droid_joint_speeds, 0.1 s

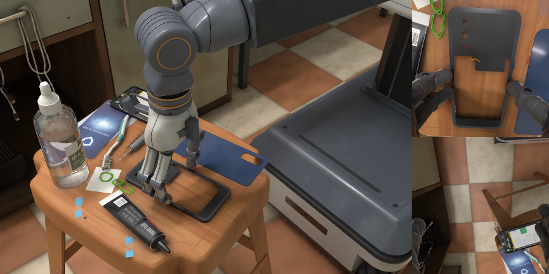R joints 20 94 16 0 -94 -110, 459 -320 636, 0 0 -100, 0 100 0, 126, tips 0 -75 146, 12 74 147, -12 74 147. L joints -16 82 218 0 -82 34, 655 -8 515, -1 1 -100, -95 -30 0, 64, tips 0 41 146, 12 -40 147, -12 -40 147. Torso joints 339. Camera 926 408 1053, -46 -58 -68, -78 63 0

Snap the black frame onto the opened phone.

[0.00, 0.00, 0.001, 0.00, 0.00, 0.00, 0.00, 0.000, 0.000, 0.000, 0.000, 0.000, 0.000, 0.000, 0.000, 0.000, 0.01, -0.02, 0.004, 0.00, 0.02, -0.01, 0.49, 0.000, 0.000, 0.000, 0.000, 0.000, 0.000, 0.000, 0.000, 0.000, 0.000]
